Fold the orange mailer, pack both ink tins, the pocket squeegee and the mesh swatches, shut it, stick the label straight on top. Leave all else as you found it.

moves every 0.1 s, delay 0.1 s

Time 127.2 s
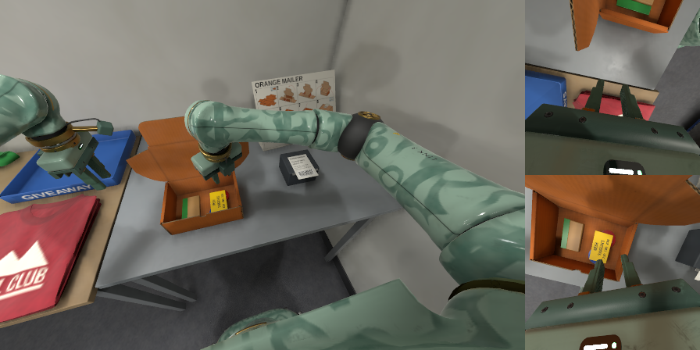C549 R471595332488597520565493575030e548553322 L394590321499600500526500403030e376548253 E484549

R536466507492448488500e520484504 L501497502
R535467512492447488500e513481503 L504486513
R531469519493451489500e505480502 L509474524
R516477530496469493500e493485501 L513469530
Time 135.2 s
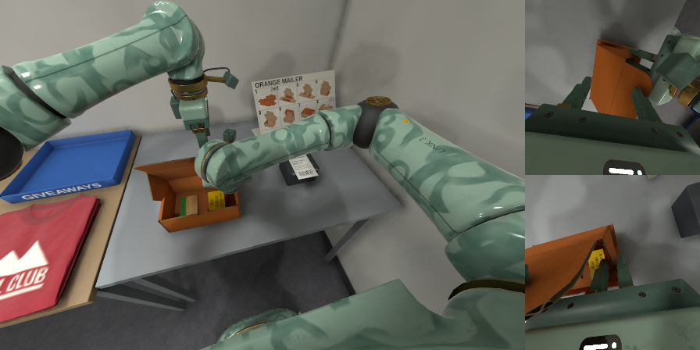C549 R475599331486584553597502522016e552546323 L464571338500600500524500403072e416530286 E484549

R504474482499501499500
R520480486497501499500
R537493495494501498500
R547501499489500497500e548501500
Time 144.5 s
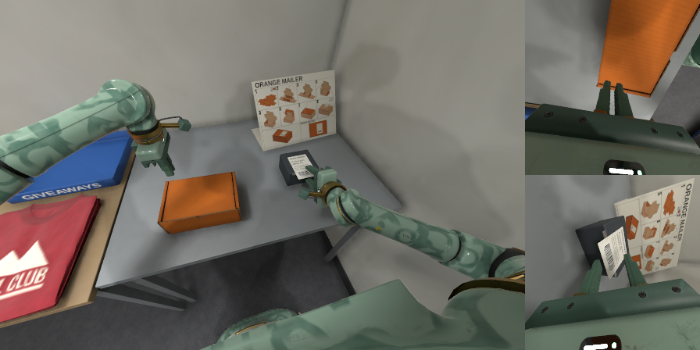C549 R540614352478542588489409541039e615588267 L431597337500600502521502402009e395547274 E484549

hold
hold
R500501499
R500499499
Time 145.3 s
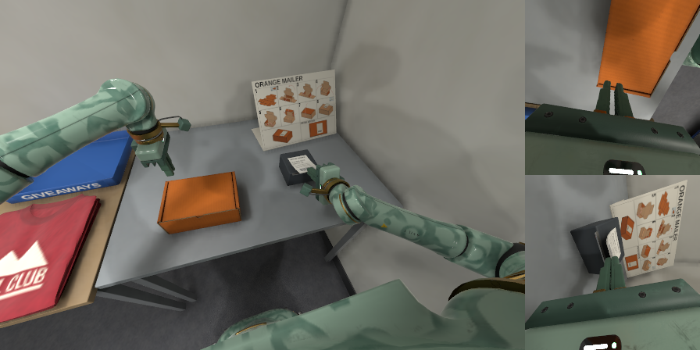C549 R540607351478543588490410542000e616585269 L431597337500600502521502402009e395547274 E484549

R478465493498501499500e483505524
R462479489498501499500e466521526
R453489488498501500500e453529526
R451495487498501500500e447528524
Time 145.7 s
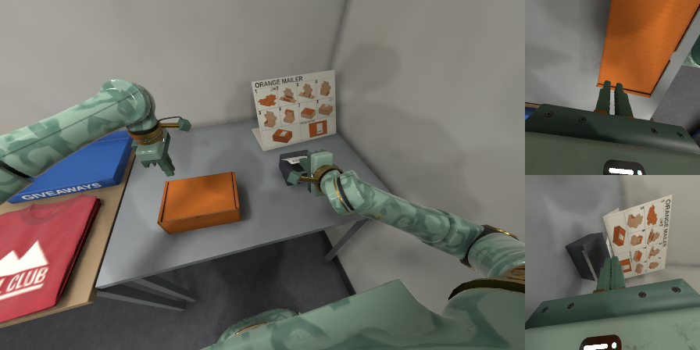C549 R528595347480546587489411545000e609588278 L431597337500600502521502402009e395547274 E484549

R451499487498500499500e445524521
R451499486497500499500e444518518
R451499486497501500500e444513516
R451498486498501500500e444509513
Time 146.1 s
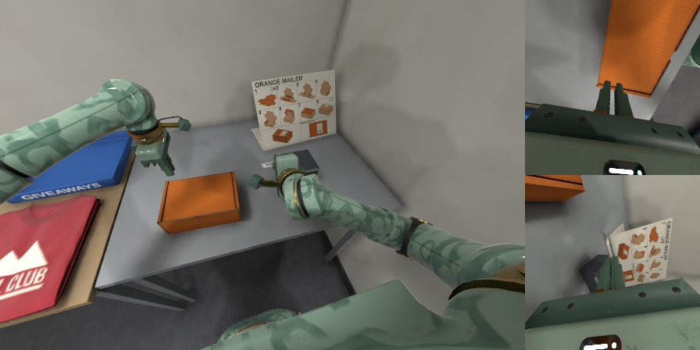C549 R507594341481549585489413548000e586598288 L431597337500600502521502402009e395547274 E484549

R451499487498500499500e445506510
R451499487497500499500e446502507
R451499486497501500500e447499504
R451498486498501500500e449496501
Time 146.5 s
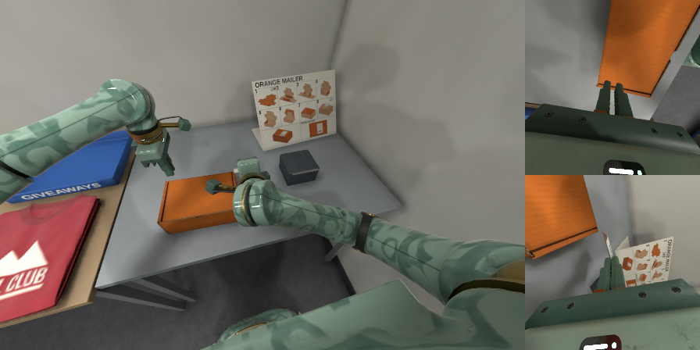C549 R486594336482553583489415552000e562600292 L431597337500600502521502402009e395547274 E484549

R451498486498500500500e451494498
R451498486498500500500e452492495
R452499486497500500500e453490493
R455499488497500500500e458489492
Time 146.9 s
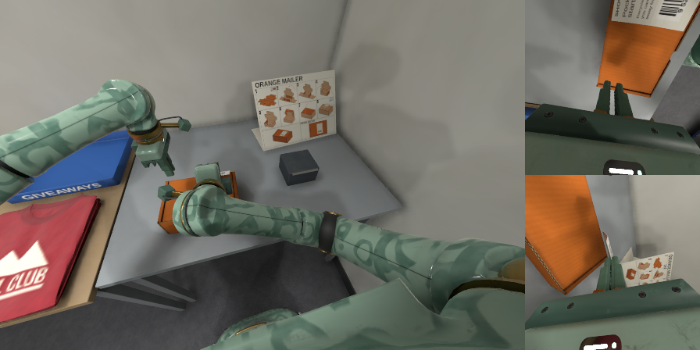C549 R464593330483556582489417554000e539598291 L431597337500600502521502402009e395547274 E484549

R472499492
hold
R501500500
hold
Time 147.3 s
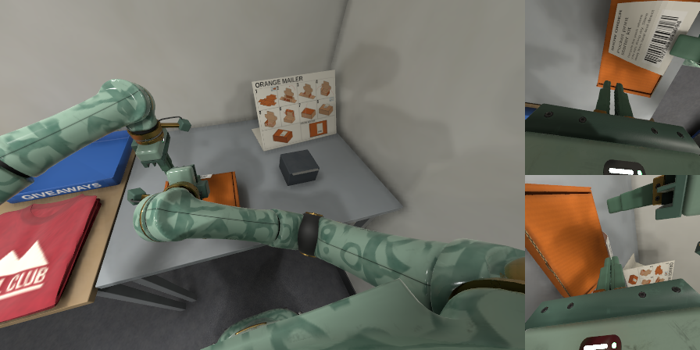C549 R454593327484557580488418556000e527595289 L431597337500600502521502402009e395547274 E484549

hold
hold
R501500500
hold
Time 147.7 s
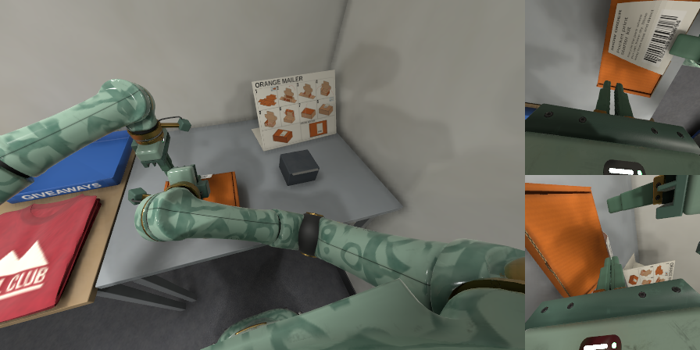C549 R454593327483557580489418556000e528595289 L431597337500600502521502402009e395547274 E484549

hold
R500500500
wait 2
R503508494
R505515490
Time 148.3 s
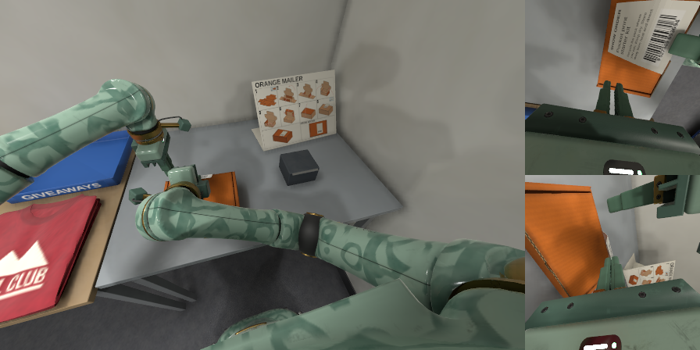C549 R455595326483558580489418556000e529596288 L431597337500600502521502402009e395547274 E484549

R505515489
R503512490500501500500 L504501500
R502512492e503504497 L519505502
R501513492 L536510504
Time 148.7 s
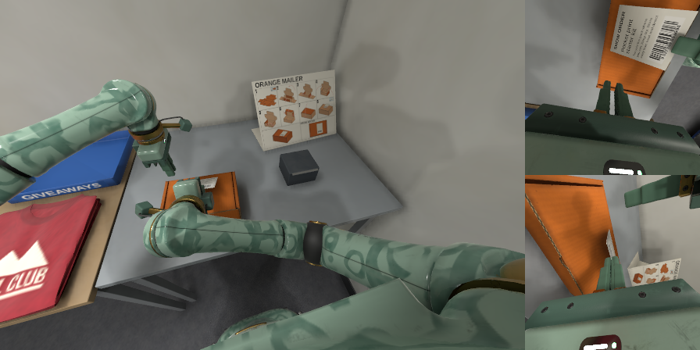C549 R456600323484557580489418556000e531599286 L432597337500600502521502402009e395547274 E484549

R502516491 L544513505
R503520490 L543516504501500500500
R502521492 L532526502e523520508
R500518496 L520533501
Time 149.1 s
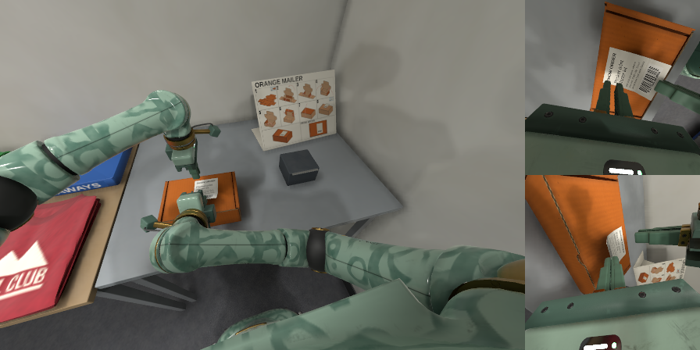C549 R457608319484557580489418556000e533601283 L450604339499600502521502402009e405550280 E484549

R500511498 L509530501
L503520500
L500509500500501500500
hold
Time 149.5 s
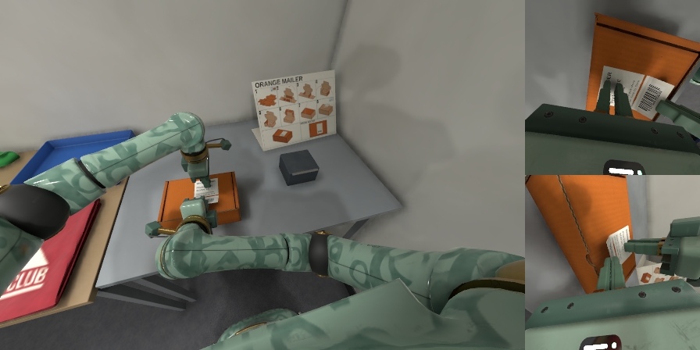C549 R457612319484557581490418556000e534603282 L453615340500600502521502402009e411559281 E484549

hold
R500501499499499499514 L500503499
hold
L500503500500500500500
